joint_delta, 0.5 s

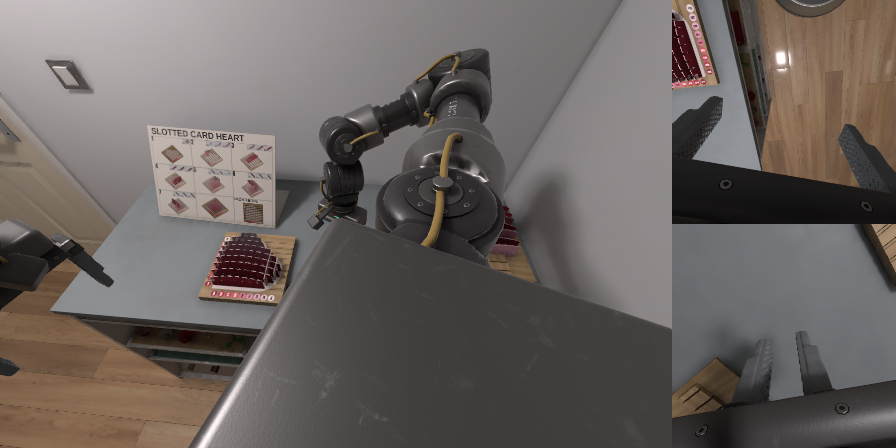R joints 84 91 -109 132 -71 -16 -134, 259 -494 146, 0 0 -100, 99 -13 0, 24. L joints 135 -11 -122 95 -44 40 -159, 454 -56 394, 0 0 -100, 0 100 0, 110. Torso joints 857. Base. Head -66 49. Camera 83 -72 730, 27 -60 -75, -91 -41 0

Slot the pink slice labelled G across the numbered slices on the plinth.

R502772471466539519440500 L499500499500500499500500 B500500500
